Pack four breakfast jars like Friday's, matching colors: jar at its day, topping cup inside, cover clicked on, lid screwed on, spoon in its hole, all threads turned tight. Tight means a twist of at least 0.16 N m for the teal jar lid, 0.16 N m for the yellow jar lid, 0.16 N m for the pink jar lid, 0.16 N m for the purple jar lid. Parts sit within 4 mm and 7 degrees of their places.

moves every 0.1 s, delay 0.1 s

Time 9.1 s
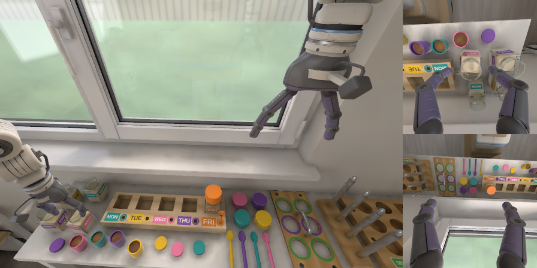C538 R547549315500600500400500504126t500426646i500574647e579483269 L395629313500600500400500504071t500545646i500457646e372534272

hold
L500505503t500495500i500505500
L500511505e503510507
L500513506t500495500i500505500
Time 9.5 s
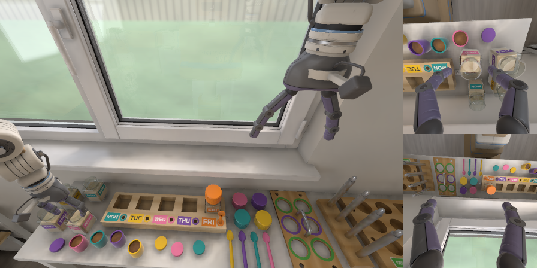C538 R547549315500600500400500504126t500426646i500574647e579483269 L395631314500600500400500504067t500542646i500459646e373534272

L500510504t500495500i500505500
L501505502t500495500i500505500
L501500500t500495500i500505500
Lt500495500i500505500
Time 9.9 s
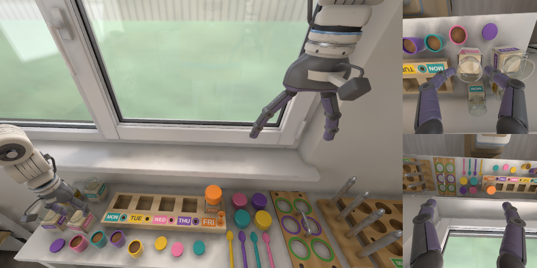C538 R547549315500600500400500504126t500426646i500574647e579483269 L395635315500600500400500504055t500536646i500464646e374538274

Lt500495500i500505500
Lt500495500i500505500
Lt500495500i500505500
Lt500497499i500504499
Lt500492497i500512497
Lt500487496i500519495
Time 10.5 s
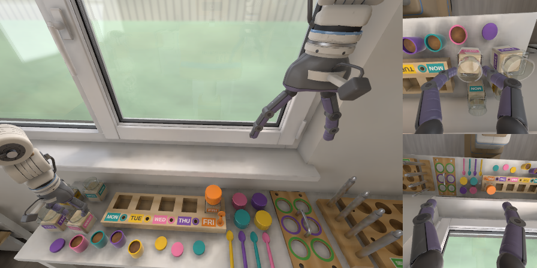C538 R547549315500600500400500504126t500426646i500574647e579483269 L395635315500600500400500504045t500531646i500469647e374538274

L502496499t500486497i500520495
L506486500t500486497i500520495
L512475502
L525465505
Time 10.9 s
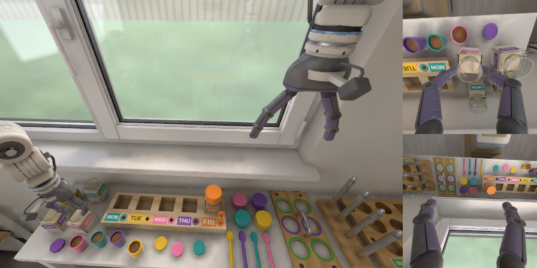C538 R547549315500600500400500504126t500426646i500574647e579483269 L396632316500600500400500504043t500529646i500470646e374537274

L537461507e515478515
L547467509500499500500e524479523
L552478511500498500500e531484528
L557485512500498500500
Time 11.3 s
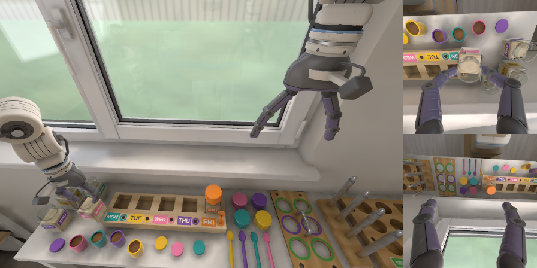C538 R547549315500600500400500504126t500426646i500574647e579483269 L411619319500600501400500503043t500529646i500470646e379529279

L557487512500498499500
L558487512500498499500e544491528
L557487511500498500500e546490525
L556487511500498500500e548493522
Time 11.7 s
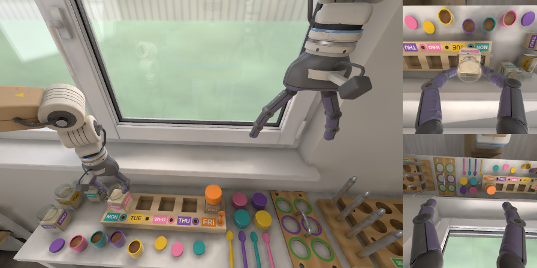C538 R547549314500600500400500504126t500426646i500574647e579483269 L434615325500600500400500500043t500529646i500470646e395525291

L557488511500498499500e551492518
L555495511500498499500e553493515
L552503511e553501513
L543514509e545513511
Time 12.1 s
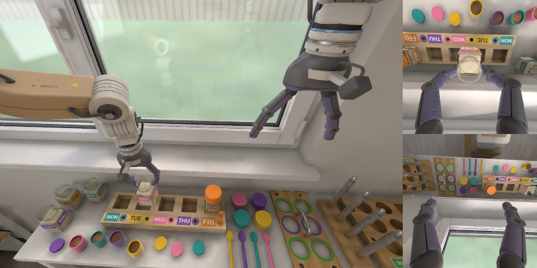C538 R547549314500600500400500504126t500426646i500574647e578483269 L456612330500600500400500497043t500529646i500470646e414522299

L533521507e536518508
L517521503
L506517500
L500508499
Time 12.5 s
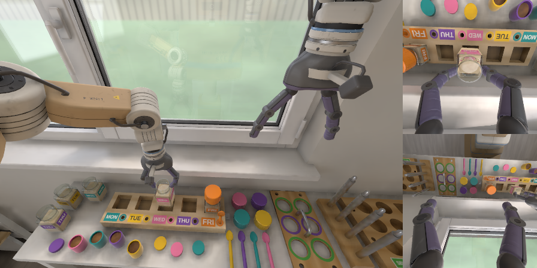C538 R546549314500600500400500504126t500426646i500574647e578483269 L468620333500600500400500497043t500529646i500470646e429527302

hold
hold
hold
hold
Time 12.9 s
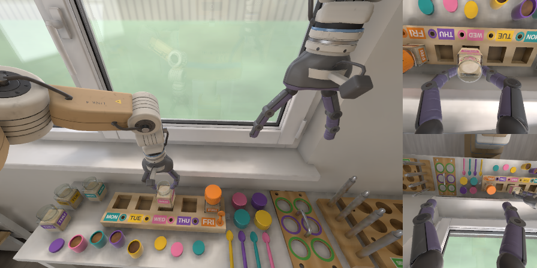C538 R547549314500600500400500504126t500426646i500574647e578483269 L468622333500600500400500497043t500529646i500470646e429529303

hold
hold
hold
hold
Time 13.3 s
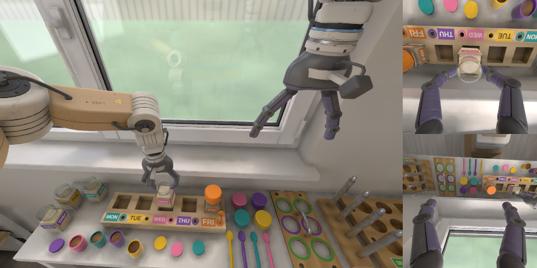C538 R547549314500600500400500504126t500426646i500574647e578483269 L468622333500600500400500497043t500529646i500470646e429529303

L499498498
L498498498
hold
hold
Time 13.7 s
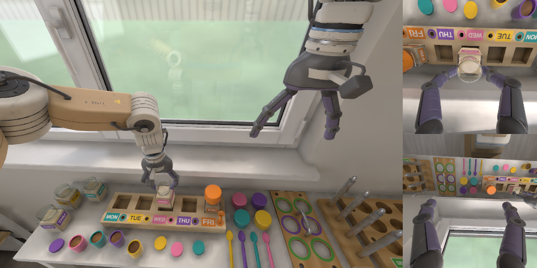C538 R547549314500600500400500504126t500426646i500574647e578483269 L467622333500600500400500497043t500529646i500470646e429529303

hold
L499501497501498500500
L499505496501496500500
L499508497
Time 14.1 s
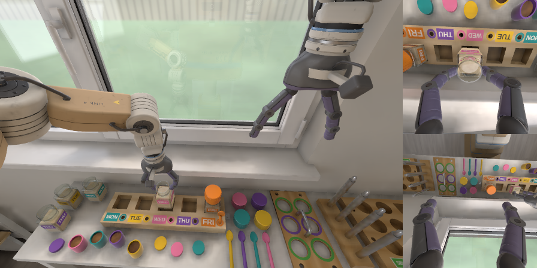C538 R547549314500600500400500504126t500426646i500574647e578483269 L467623332500600501400500496043t500529646i500470646e428529303

L499510498
L499512499
L500513499
L500512498
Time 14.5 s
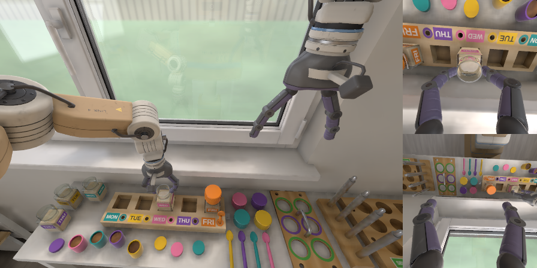C538 R547549314500600500400500504126t500426646i500574647e578483269 L467628332500600501400500494043t500529646i500470646e428532303

L500509498
L500505499
L500500499
hold
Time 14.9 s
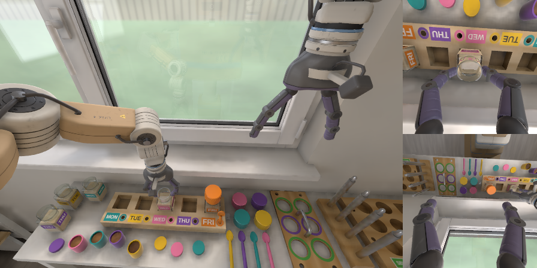C538 R547549314500600500400500504126t500426646i500574647e578483269 L467632332500600501400500494043t500529646i500470646e429536304

hold
L500498499t500490498i500516496
L499496499t500497499i500505499
L498487499t500501500i500499500
L493477499t500503500i500497500
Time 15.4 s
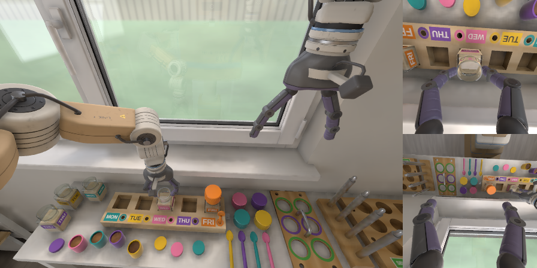C538 R547549314500600500400500504126t500426646i500574647e578483269 L467632332500600501400500494044t500530646i500469647e429535304

L477471499t500505500i500495500
L461473498t500514500i500488500
L448482499500501501500
L444493499
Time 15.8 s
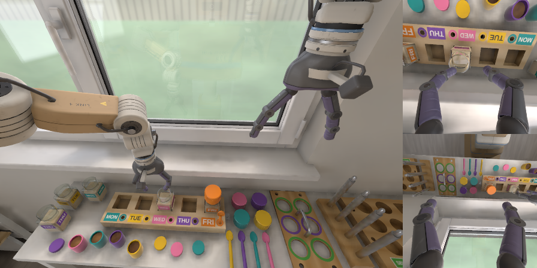C538 R546549314500600500400500504126t500426646i500574647e578483269 L458622332500600501400500494057t500537646i500464647e419529302

L442500499499502500500
L441503499499502500500
L441504500500502501500
L440504500500502501500e469501484
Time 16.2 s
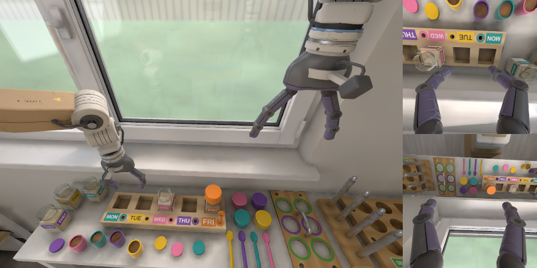C538 R547549314500600500400500504126t500426646i500574647e578483269 L435622332501600501400501496071t500545646i500457647e402528296

L442503500500502500500e472504484
L442503499500502500500e474507484
L441504499500502501500e477510485
L442503500500502501500e481511487
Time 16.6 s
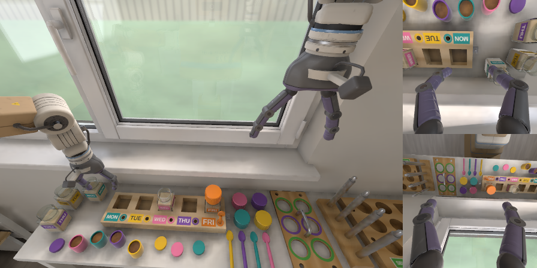C538 R547549314500600500400500504126t500426646i500574647e579483269 L411624333501600500400501499072t500545646i500456647e389530288

L442503500500502501500
L444503499500502501500
L446503499500502501500
L449503499e498512501
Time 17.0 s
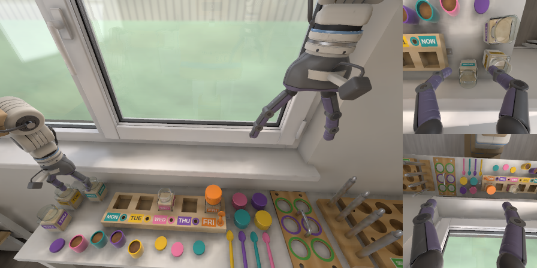C538 R547549315500600500400500504126t500426646i500574647e579483269 L387626333501600500400501502072t500545646i500456647e382533283

L463501500501501501500
L476500499
L490499499500501501500
hold
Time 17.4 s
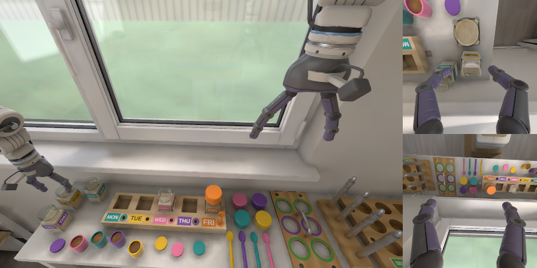C538 R547550315500600500400500504126t500426646i500574647e580483269 L370628333501600500400501504072t500545646i500456647e382537283

hold
hold
hold
hold
hold
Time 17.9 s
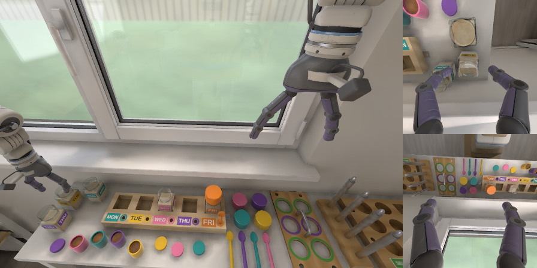C538 R547550315500600500400500504126t500426646i500574647e579483269 L370628333500600500400500504072t500545646i500456647e382537283

L503498498
hold
hold
hold
L503505504t500495500i500505500
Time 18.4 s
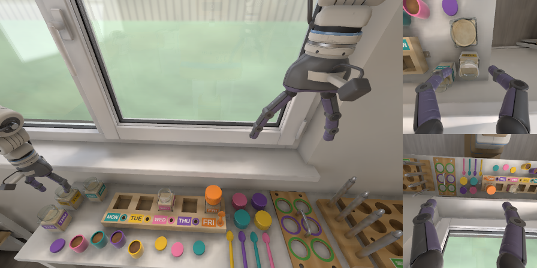C538 R547550315500600500400500504126t500426646i500574647e579483269 L370628333500600500400500504072t500545646i500456647e382537283

L504513508
L505515509t500495500i500505500
L504512508t500495500i500505500
L503506504t500495500i500505500
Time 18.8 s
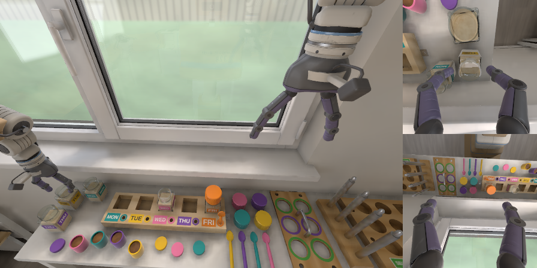C538 R547550315500600500400500504126t500426646i500574647e579483269 L371633336500600500400500504063t500540646i500461647e386541287

Lt500495500i500505500
Lt500495500i500505500
Lt500495500i500505500
L501498498t500495500i500505500
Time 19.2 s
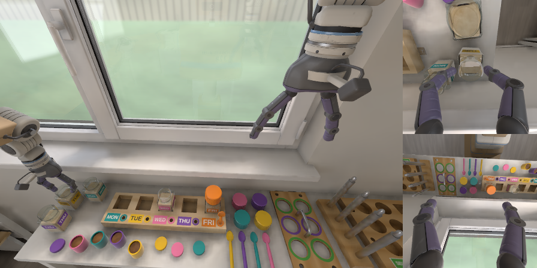C538 R547550314500600500400500504126t500426646i500574647e579483269 L371635337500600500400500504051t500534646i500466647e388543289

Lt500501500i500505500
Lt500499500i500501500
Lt500493498i500508498
Lt500486497i500514496
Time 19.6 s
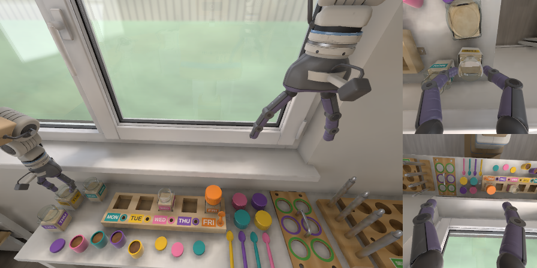C538 R547550314500600500400500504126t500426646i500574647e579483269 L371635337500600500400500504047t500533646i500470647e388543289

L501496498t500484496i500519495
L501485498
L502470498i500520494
L503453498i500521494
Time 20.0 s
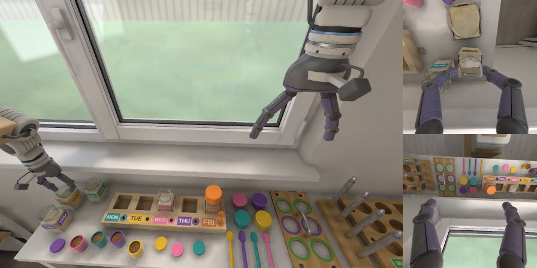C538 R547550314500600500400500504126t500426646i500574647e580483269 L371633337500600500400500504043t500530646i500470647e388542288

L505444497
L513443497
L525448496500499500500
L540461496500498500500e504475496
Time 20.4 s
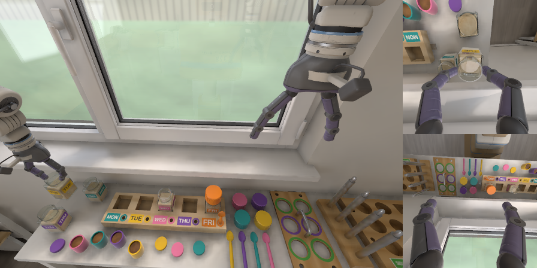C538 R547550314500600500400500504126t500426646i500574647e580483269 L373613337500600501400500504043t500530646i500471647e386530285

L551472495500498500500e506479498
L556482494499498500500e512481503
L558485495499498500500e516484507
L560488495499497499500e520484509
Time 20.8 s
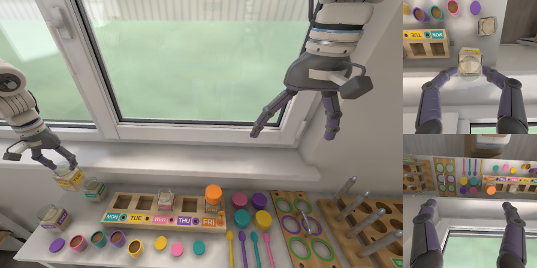C538 R547549314500600500400500504126t500426646i500574647e579483269 L391601336499600501400499501043t500530646i500471647e386520283

L559490495e521487510
L558497495500498499500e522494513
L555505495e522503516
L551516495e523509518
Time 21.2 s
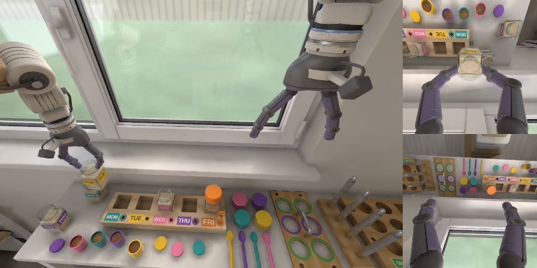C538 R547549314500600500400500504126t500426646i500574647e579483269 L414598335499600501400499498043t500530646i500471647e394515287

L546524496e522514518
L543529496e524518519
L541530497e525519518
L537529497e525519516
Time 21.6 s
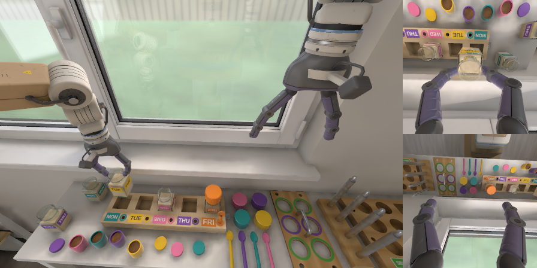C538 R547549314500600500400500504126t500426646i500574647e579483269 L433608334499600500400499498043t500530646i500471647e402520294

L531526497e523518513
L519521497
L507516498
L500508498
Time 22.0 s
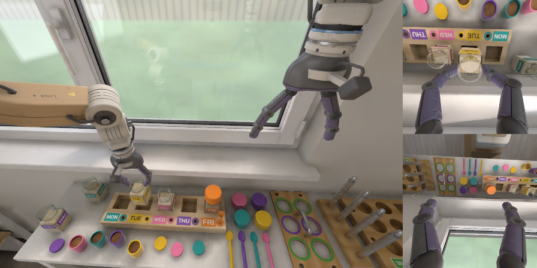C538 R547549314500600500400500504126t500426646i500574647e578483269 L446620333500600500400500498043t500530646i500471647e411527299

hold
L500498499
hold
hold
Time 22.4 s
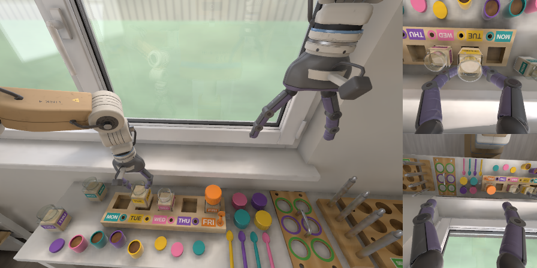C538 R547549314500600500400500504126t500426646i500574647e579483269 L446622333500600500400500498043t500530646i500471647e411528299

hold
hold
hold
hold
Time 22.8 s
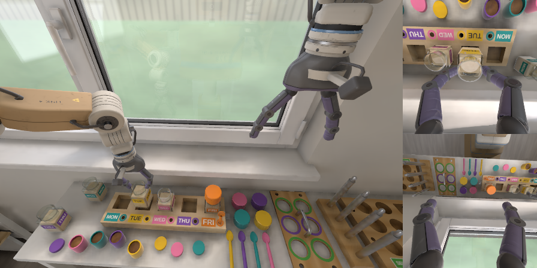C538 R547549314500600500400500504126t500426646i500574647e579483269 L446622333500600500400500498043t500530646i500471647e411528299

L500498498
L499498498
hold
L500497499
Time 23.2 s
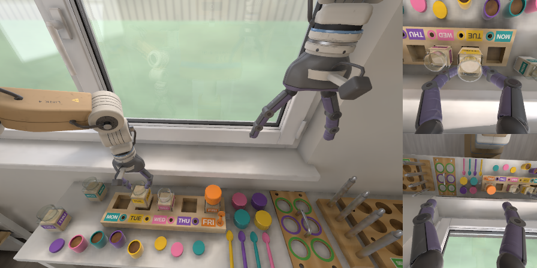C538 R547549314500600500400500504126t500426646i500574647e579483269 L446622333500600500400500498043t500530646i500471647e410529299

hold
L501498499500499500500
L501501498501497500500
L501505498502496500500
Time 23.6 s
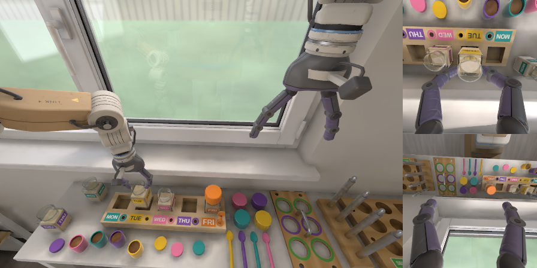C538 R547549314500600500400500504126t500426646i500574647e579483269 L445622333500600500400500497043t500530646i500471647e410529299

L501507498
L500509498
L500511499
L500513499
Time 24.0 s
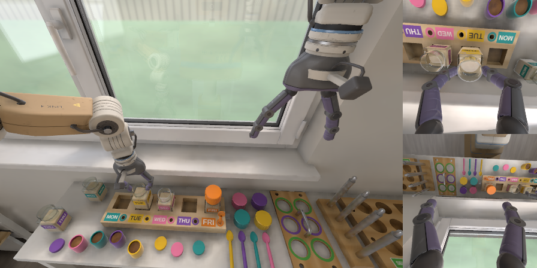C538 R547549314500600500400500504126t500426646i500574647e579483269 L446626333500600502400500494043t500530646i500471647e410531300

L501512499
L500509498
L500504499
hold
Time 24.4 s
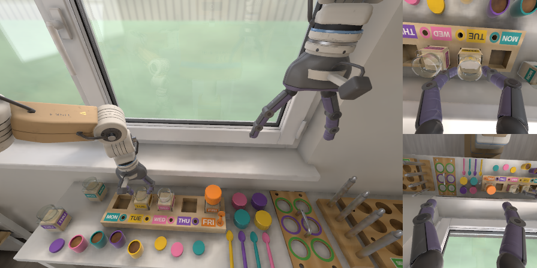C538 R547549314500600500400500504126t500426646i500574647e579483269 L446632333500600502400500494043t500530646i500471647e411535300

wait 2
Lt500493499i500511498
L500496498t500499500i500501500
L499488499t500502500i500498500
L495479500t500504500i500496500
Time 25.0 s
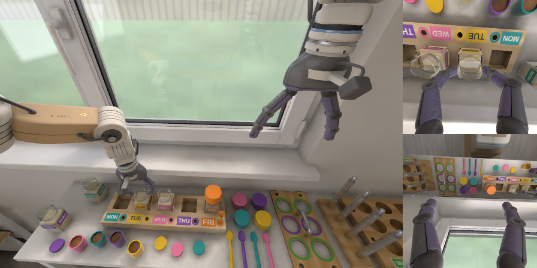C538 R547549314500600500400500504126t500426646i500574647e579483269 L445632333500600502400500494044t500531646i500470647e411535300

L482473502t500510500i500490500
L468473504t500512500i500487500
L456483506500501500500i500490500
L449493508499502500500
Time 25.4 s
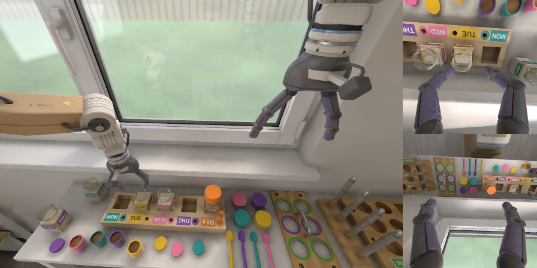C538 R547549314500600500400500504126t500426646i500574647e578483269 L439623334500600502400500494063t500540646i500461647e405529298

L447502509499503501500i500499500
L448505509499503501500
L448507508500504501500
L447508508500504500500
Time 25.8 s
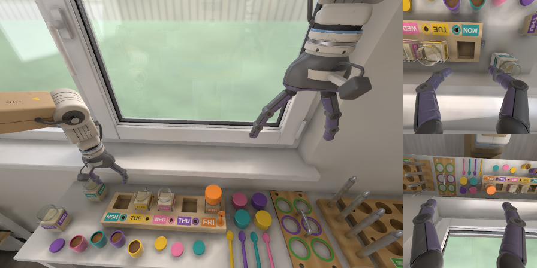C538 R547549314500600500400500504126t500426646i500574647e579483269 L418623338500600501400500497071t500544646i500456647e396530293

L452508508500503501500
L456507507500503501500e498514501
L469504505e501514502
L481502502e503512502
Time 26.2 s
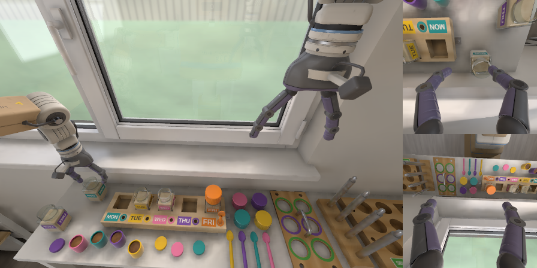C538 R547549314500600500400500504126t500426646i500574647e579483269 L397626342500600500400500502071t500544646i500456647e393533292

L492499501500501501500e506505504
L498499498
hold
hold
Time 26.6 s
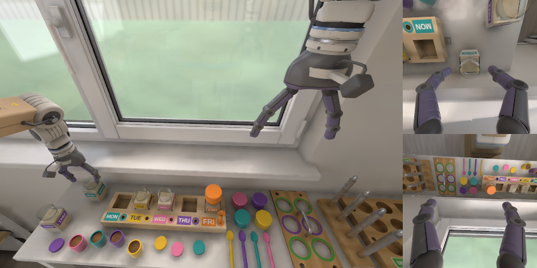C538 R547548314500600500400500504126t500426646i500574647e578483268 L392627343500600500400500504071t500544646i500456647e393535292

hold
hold
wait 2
L503498498
hold
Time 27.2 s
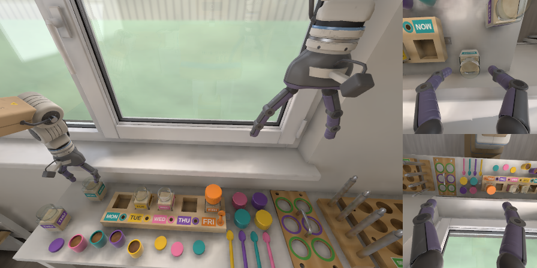C538 R547548314500600500400500504126t500426646i500574647e578483268 L392627342500600500400500504071t500544646i500456647e392535292

hold
hold
L501506502t500495500i500504500
L501514505
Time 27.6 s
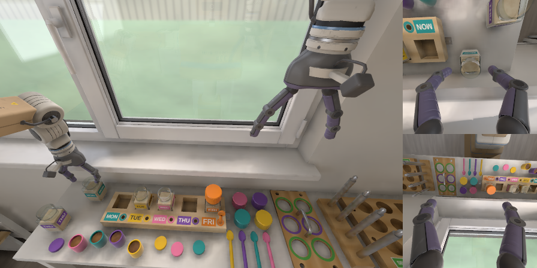C538 R547548314500600500400500504126t500426646i500574647e578483269 L392627343500600500400500504071t500544646i500456647e393535292

L501516506t500495500i500505500
L501512504t500495500i500505500
L501506501501500500500t500495500i500505500
Lt500495500i500505500
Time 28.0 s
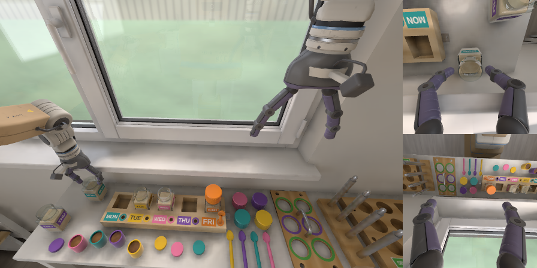C538 R547548314500600500400500504126t500426646i500574647e578483268 L392633345500600500400500504059t500537646i500462647e397540294

Lt500495500i500505500
Lt500495500i500506500
Lt500495500i500506500
Lt500500499i500506500
